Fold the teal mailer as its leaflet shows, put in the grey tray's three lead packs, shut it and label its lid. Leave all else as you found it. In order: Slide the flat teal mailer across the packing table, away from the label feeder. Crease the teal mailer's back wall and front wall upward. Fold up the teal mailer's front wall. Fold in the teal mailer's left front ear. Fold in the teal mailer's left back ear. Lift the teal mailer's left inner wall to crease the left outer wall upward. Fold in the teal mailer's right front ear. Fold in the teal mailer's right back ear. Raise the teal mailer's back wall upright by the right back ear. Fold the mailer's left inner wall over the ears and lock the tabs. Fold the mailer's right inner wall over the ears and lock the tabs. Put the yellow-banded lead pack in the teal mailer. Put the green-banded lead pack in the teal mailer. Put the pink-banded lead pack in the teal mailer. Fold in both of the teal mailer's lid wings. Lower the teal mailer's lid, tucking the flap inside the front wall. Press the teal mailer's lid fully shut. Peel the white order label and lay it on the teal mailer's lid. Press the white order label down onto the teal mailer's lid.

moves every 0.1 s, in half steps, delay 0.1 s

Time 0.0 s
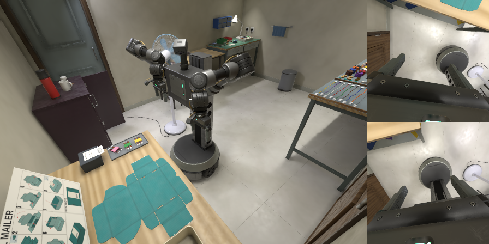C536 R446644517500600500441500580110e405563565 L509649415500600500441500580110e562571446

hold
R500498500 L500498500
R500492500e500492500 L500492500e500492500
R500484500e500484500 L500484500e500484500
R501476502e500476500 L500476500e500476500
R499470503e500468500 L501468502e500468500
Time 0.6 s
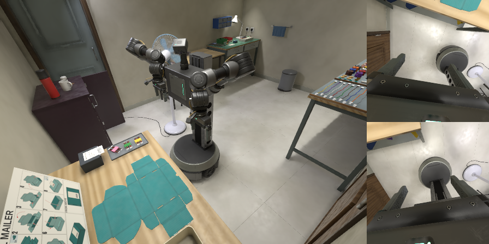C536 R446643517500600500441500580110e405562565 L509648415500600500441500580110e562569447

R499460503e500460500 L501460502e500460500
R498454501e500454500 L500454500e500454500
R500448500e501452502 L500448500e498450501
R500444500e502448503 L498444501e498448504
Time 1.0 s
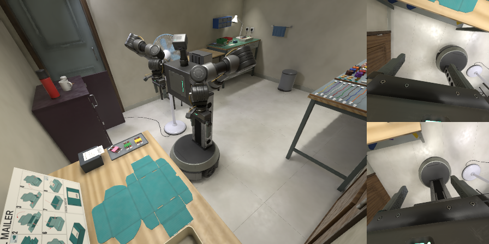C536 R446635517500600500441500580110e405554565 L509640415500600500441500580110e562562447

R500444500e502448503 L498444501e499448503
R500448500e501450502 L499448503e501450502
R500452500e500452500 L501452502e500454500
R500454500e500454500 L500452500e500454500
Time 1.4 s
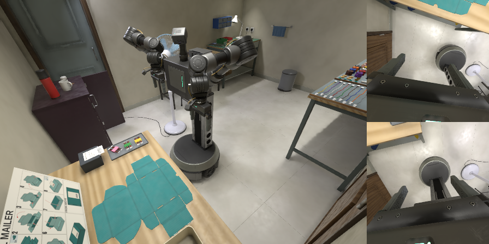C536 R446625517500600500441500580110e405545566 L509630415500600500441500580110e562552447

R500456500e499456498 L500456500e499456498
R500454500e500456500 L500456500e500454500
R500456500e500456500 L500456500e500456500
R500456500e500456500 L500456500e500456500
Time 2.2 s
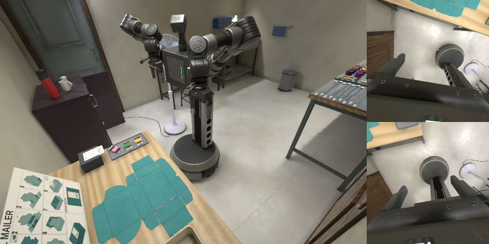C536 R446607517500600500441500580110e406527566 L509612415500600500441500580110e562534447

R499456503e499456498 L501456502e502456499
R498454501e500454500 L500452500e500454500
R500454500e501454502 L500454500e500454500
R500454500e500454500 L500454500e500454500
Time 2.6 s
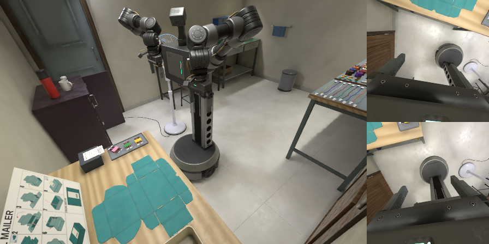C536 R446598517500600500441500580110e405518565 L509603415500600500441500580110e562526447

R501454502e500454500 L500454500e500454500
R500454500e500454500 L500454500e500454500
R500454500e500454500 L498452501e500454500
R500456500e499456498 L499456503e500456500
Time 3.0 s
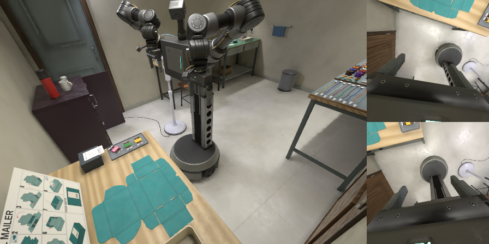C536 R446589517500600500441500580110e405509566 L509594415500600500441500580110e562517447

R500454500e500454500 L500454500e500454500
R498454501e500454500 L500456500e500454500
R498454501e500454500 L500454500e500454500
R501454502e500454500 L501452502e500454500
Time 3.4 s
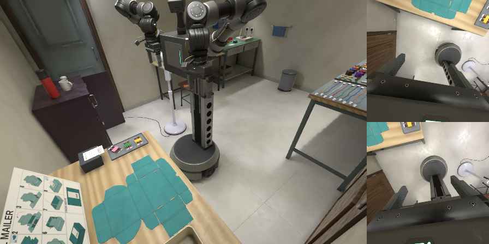C536 R446580517500600500441500580110e406500566 L509585415500600500441500580110e562508447

R501456502e500454500 L501454502e500456500
R500456500e500454500 L498456501e500456500
R498454501e500456500 L498456501e500454500
R500454500e500454500 L500454500e500454500
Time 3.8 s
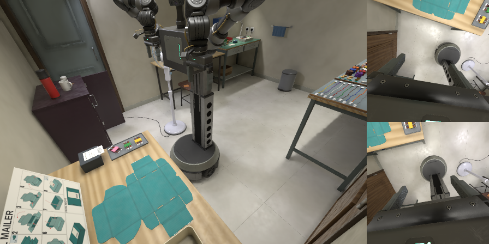C536 R446572517500600500441500580110e405491566 L509576415500600500441500580110e562499447

R500452500e500454500 L500452500e500454500
R500456500e499456498 L500456500e502456499
R500460500e498458497 L500460500e501458497
R501470502e497462495 L501468502e501462494
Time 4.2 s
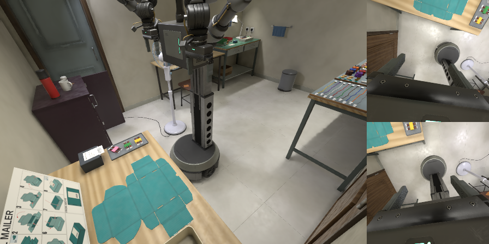C536 R446563517500600500441500580110e405482565 L509567415500600500441500580110e562490447

R500476500e498472497 L500476500e502472496
R498486501e499484498 L500486500e501484497
hold
hold
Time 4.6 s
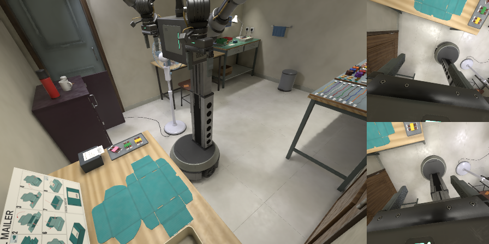C536 R446558517500600500441500580110e405477565 L509563415500600500441500580110e562484446

hold
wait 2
L499500498
L497508495499504503500
R500498500 L495516492499506506500
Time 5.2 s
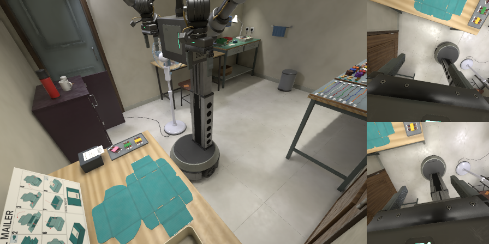C536 R446558517500600500441500580110e405477565 L509563415500600500441500580110e562484446

L491528487498510508500
L486536483498512511500
L481546479497516514500
L478554476495518518500
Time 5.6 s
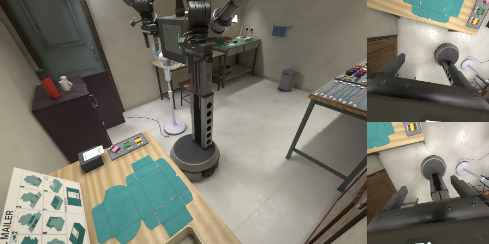C536 R446558517500600500441500580110e405477565 L507567413495600499446498584110e564489444

L471564474494520520500e530574466
L467570474494520523500e531586463
L459578474491520527500e529596464
L453582476490520528500e530602469
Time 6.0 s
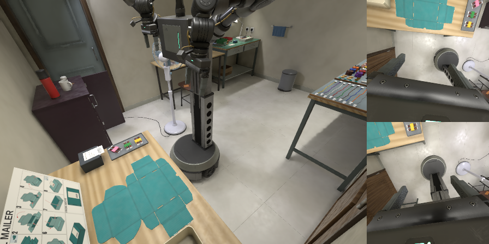C536 R446558517500600500441500580110e405477565 L502579408482598497457494590110e569502437

L446586480486518530500e526616471
L440590484485518531500e524626475
L433590489483514533500e519632481
L429590493483512533500e512640485
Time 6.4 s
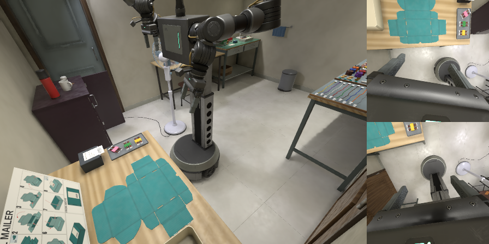C536 R446558517500600500441500580110e405476565 L492596403462592493471495595110e574523432

Re501500502 L425588498482508531500e506648494
L421586503482504531500e499652503
L418584510481500529500e492654513
L420582516481496526500e486652523
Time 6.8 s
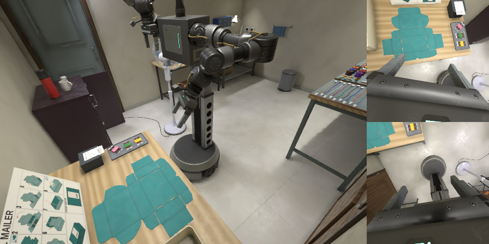C536 R446558517500600500441500580110e405476565 L478614403444581486477500597110e576551430

L421580525482492524500e478652533
L425576532485488521500e472650545
L430572538488484518500e467644555
L434568545490482511500e456638562
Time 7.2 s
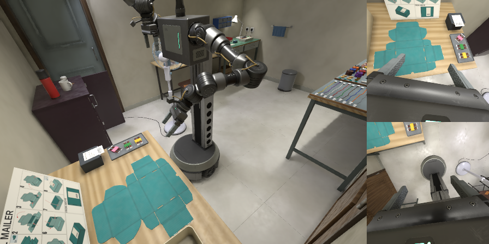C536 R446558517500600500441500580110e405476565 L463629407432569475472507596110e571581436

L437566553493482507500e449630569
L441560560496482505500e446620575
L445558566500482500500e444608579
L450554573503484498500e439598582
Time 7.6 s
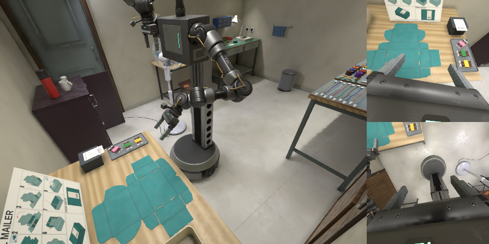C536 R446558517500600500441500580110e405476565 L451643416432564464461510592110e562606448

L453548575506486494500e437586583
L458544579509486492500e438576585
L461538580511488491500e438564581
L464532581512492490500e443554577
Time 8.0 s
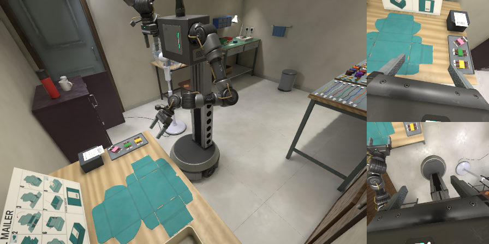C536 R446558517500600500441500580110e405476565 L441652430438568460452508587110e551623464

L469526577512494490500e446544571
L471520573512496490500e450536566
L475518568511496491500e455528560
L478512562512498492500e461522554
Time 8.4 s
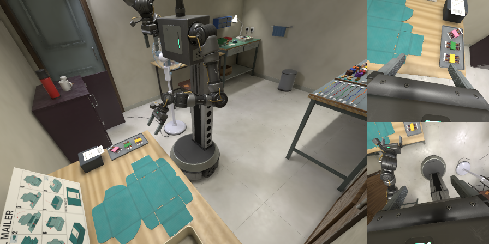C536 R446558517500600500441500580110e405476565 L435658445445575463448504586110e540632478

L483510554510500493500e467516545
L487506539508500495500
L491504530507500496500
L494502520
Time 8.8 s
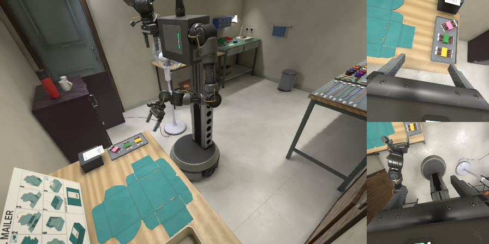C536 R446558517500600500441500580110e405476565 L431660456449580468448501585110e533636488

hold
hold
hold
hold
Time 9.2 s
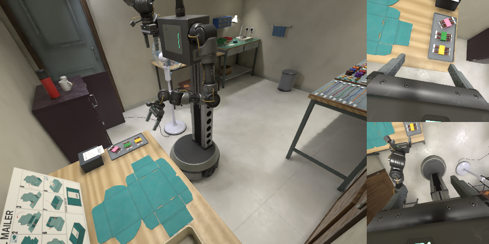C536 R446558517500600500441500580110e405476565 L431660459450581469448500585110e532636488

hold
hold
R502502499499500498500
R506504494498502497500
R510506489494502494500
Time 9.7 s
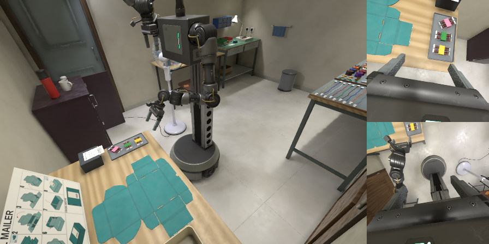C536 R446558517501600499441501580110e405477565 L431660459450581469448500585110e532636488

R515510483492504491500
R521512477490506488500e472530487
R526514471487508484500e467538483
R533514467484512479500e463544483
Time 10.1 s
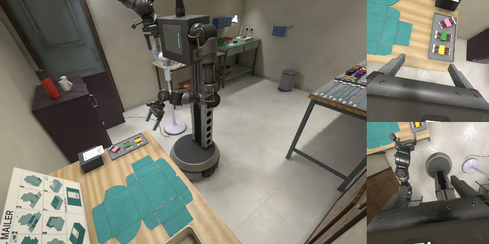C536 R449560513507600494444509582110e402480563 L431660459450581469448500585110e532636488

R540512462483514473500e458552482
R544508457479518468500e453562483
R546504453479522464500e450570482
R551498450480526458500e450580482
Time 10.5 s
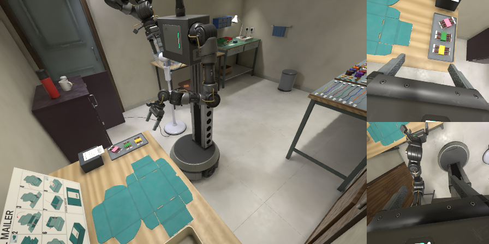C536 R457562505523595480456529585110e394490560 L431660459450581469448500585110e532636488

R552488447480530451500e451588484
R552478445481536445500e450600485
R546466442483540440500e451610487
R536456441485544433500e454616492
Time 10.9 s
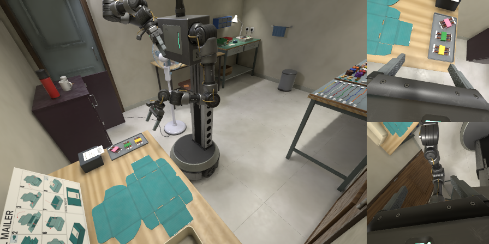C536 R467559495546580461488549586110e385506556 L431660459450581469448500585110e532636488

R521446441488550427500e457624497
R502438441491554420500e463632502
R481434441494558413500e469638508
R456434440498560408500e475646514
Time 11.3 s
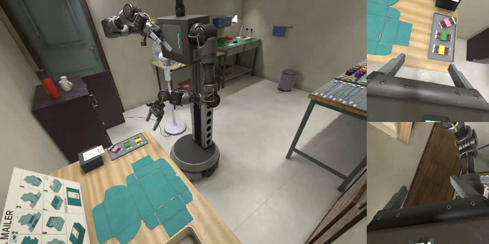C536 R470548483561548438542547578110e377529555 L431660459450581469448500585110e532636488

R429438446502562403500e487646520
R403450453506562399500e496654527 Le496504512
R377468461508564395500e506654534
R353490471511566393500e517654541 Le497504509
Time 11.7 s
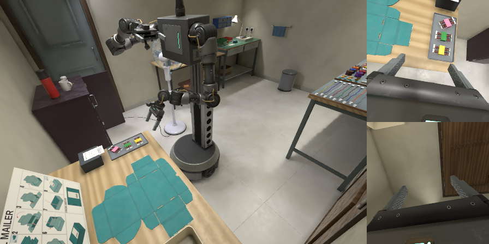C536 R455537473549512414587501550110e374557559 L431660458450581469448500585110e532636489

R335514485512568390500e526648548
R322542501512568390500e536644555
R317574519512570390500e544642564
R320600538511570393500e552630566
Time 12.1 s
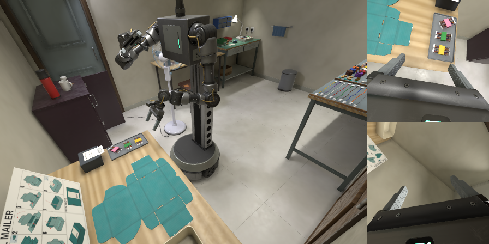C536 R423542470509498400575434508110e378585568 L431660459450581469448500585110e532636490

R331624559512572397500e560620571 Le498500501
R350644566510566398500e567612571
R372660567506558396500e574602574
R395668566501554399500e576590573
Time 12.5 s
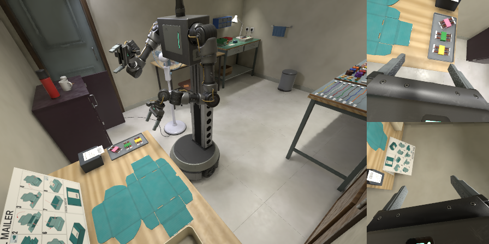C536 R391567481467515407511402481110e388609581 L430660459450581469448500585110e532636490

R411676572501554402500e577580574
R428674580499556410500e574568574
R443672589499556417500e572558575 Le498500501
R459666595500556426500e571548573
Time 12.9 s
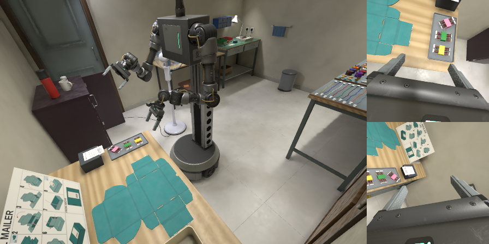C536 R375601496454541421444418490110e403625596 L431660459450581469448500585110e532636490

R470652598501554435500e566538569
R480644598502552441500e563530564 Le499498498
R489630597502550448500e555522560
R496616593504546455500e550516556
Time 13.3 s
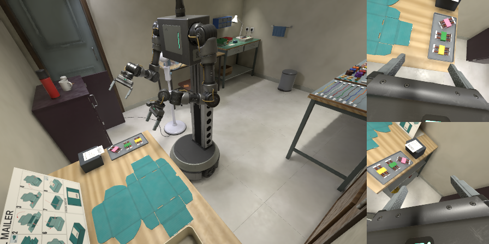C536 R369630514451562439415449516110e417633610 L431660459450581469448500585110e532636490

R502602587504542462500e546512549
R505586578505536468500
R509574568505532475500
R510558556504526481500
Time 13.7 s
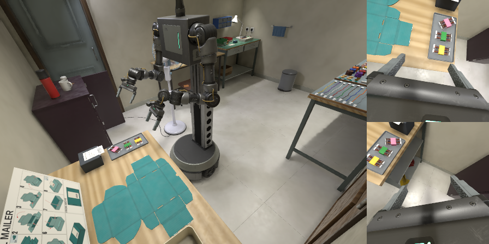C536 R370650531454576454413471539110e427636619 L430660459450581469448500585110e532636489

R508542545503520486500
R505528530502514489500
R504516517
hold
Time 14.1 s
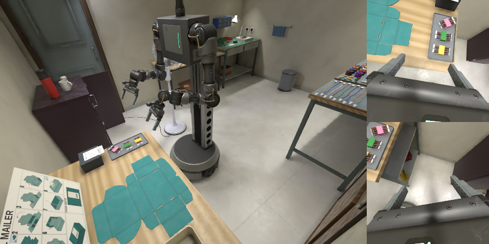C536 R371658539456581461416478549110e431637624 L430660459450581469448500585110e532636489

hold
hold
hold
B500500503
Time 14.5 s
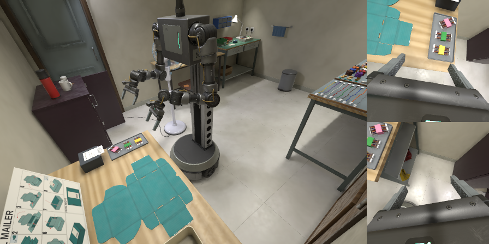C536 R371658539456581461416478549110e432637625 L431660459450581469448500585110e532636489

B500500509
B500500517
B500500525
L502500499 B500500532
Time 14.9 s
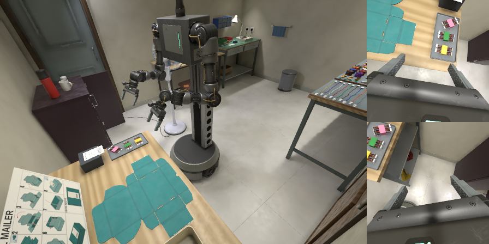C536 R372658535457581460414478547110e430637623 L434660456451581467445500584110e534636490

B500500539
R502498499 B500500545
B500500551
R501500497 L502500499 B500500558
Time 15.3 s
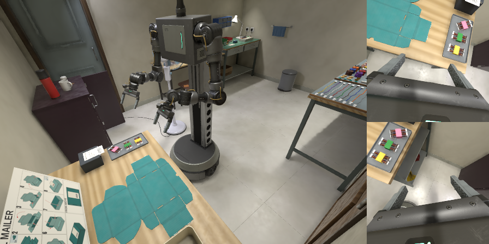C536 R378658520462581455409478536110e425637615 L449660449455581462436500576110e543636494

B500500564
B500500568
B500500572
L503500501 B500500576
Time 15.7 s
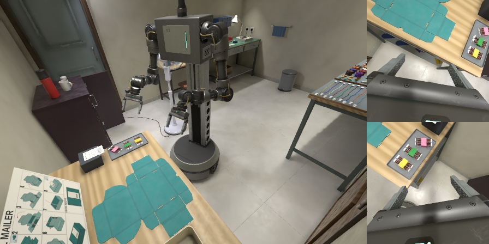C536 R390658497472581449404478518110e418637600 L474660441463581454422500563110e556636503

B500500579
B500500582
R502498499 B500500585
B500500586
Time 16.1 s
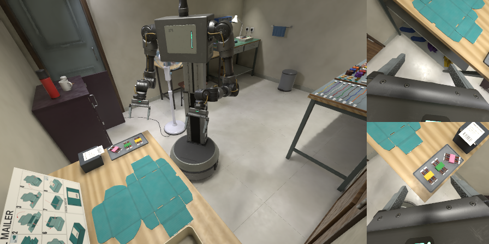C536 R412658473484581443403478495110e414637580 L506660439475581447410500543110e571636518

B500500587
R501500502 B500500587
B500500586
B500500584
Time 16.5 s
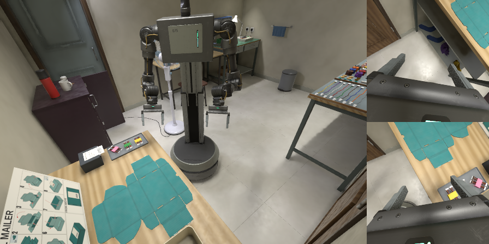C536 R440658453499581441407478471110e415637558 L540660444489581442402500518110e583636538

B500500581
B500500579
B500500574
B500500571
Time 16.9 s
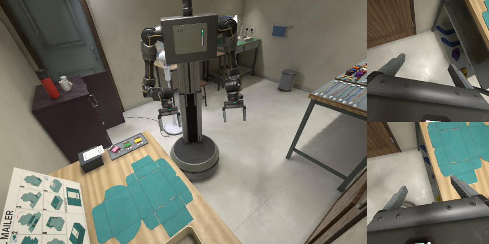C536 R470658442513581443417478449110e421637538 L569660457503581441400500495110e589636558

B500500567
R497500499 B500500562
B500500555
L499500498 B500500549
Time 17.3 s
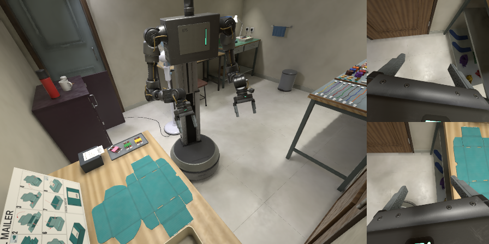C536 R496658439524581446428478434110e430637522 L590660472514581443403500476110e590636576

B500500544
B500500536
R498500501 B500500529
L497498499 B500500522
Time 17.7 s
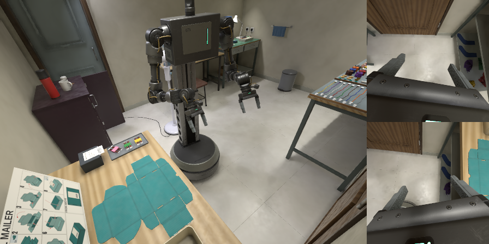C536 R512658439530581450436478426110e438637514 L602660483521581445407500464110e589636587

B500500514
R497500499
L499500498 B503500501
B510500500
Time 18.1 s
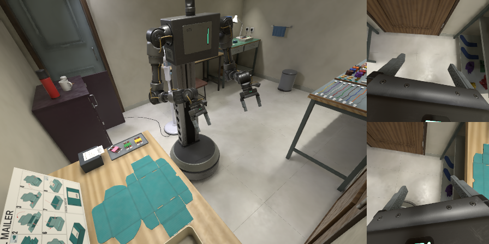C536 R517658439532581451439478424110e440637511 L605660487523581446408500461110e589636591

B519500500
B528500499
B537500499
B544500500
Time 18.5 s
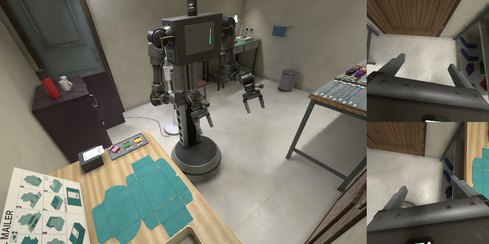C536 R521658432532581450439478424110e444637505 L609660479523581445408500461110e593636585

B551500500
B557500500
B562500500
B566500500
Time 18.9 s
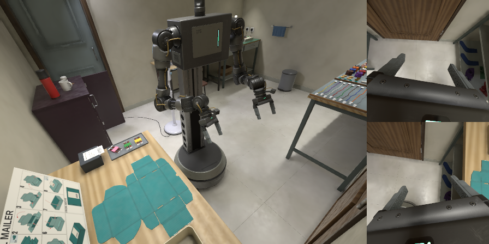C536 R531658412532581451439478424110e454637486 L619660459523581446408500461110e602636566

B569500499
B572500499
B573500500
B571500500
